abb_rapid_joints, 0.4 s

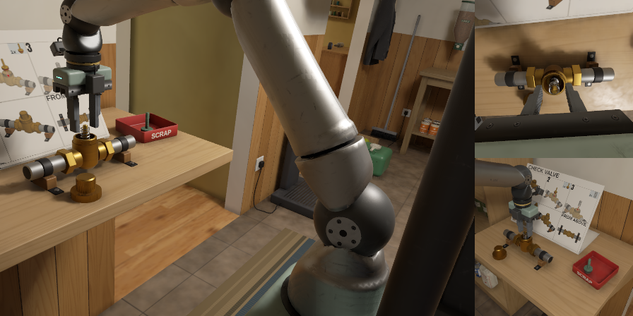R joints -3 33 -2 78 1 70 -1, 627 20 993, 0 0 -100, 4 -100 0, 40. Torso joints 456. Camera -68 549 1297, 47 -80 -38, -83 -54 12
MoveAbsJ [-3.2,32.7,-1.9,77.6,1.0,69.7,-0.9], vmax, fine, tool0;
g_MoveTo 39.8;
Set_torso [456.3];

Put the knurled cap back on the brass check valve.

MoveAbsJ [-4.8,28.2,-1.7,79.0,0.8,72.9,0.8], vmax, fine, tool0;
g_MoveTo 44.8;
